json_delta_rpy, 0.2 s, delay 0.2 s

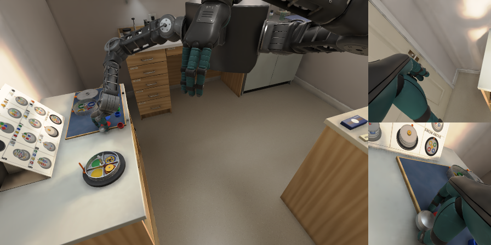R 422 -497 883, 0 -6 -100, -5 -100 6, 26, tips 15 19 124, 15 76 125, 6 44 75, -10 40 66. L 520 81 1338, 0 0 -100, -100 0 0, 96, tips 15 12 123, 21 -106 124, 4 -106 125, -13 -107 122. Base. Camera 872 220 1537, -66 -34 -67, -42 91 -4

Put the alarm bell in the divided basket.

{"right": {"position": {"x": -0.4, "y": 0.0, "z": -0.1}, "rotation": {"roll": -0.2, "pitch": -0.1, "yaw": 0.0}, "grip": 0.20, "thumb": {"thumb_x": 0.0, "thumb_y": 1.5, "thumb_z": 0.0}, "index": {"index_x": 0.0, "index_y": 1.2, "index_z": 0.4}, "middle": {"middle_x": 0.1, "middle_y": -0.1, "middle_z": -1.7}, "ring": {"ring_x": 0.1, "ring_y": -0.5, "ring_z": -1.3}}}
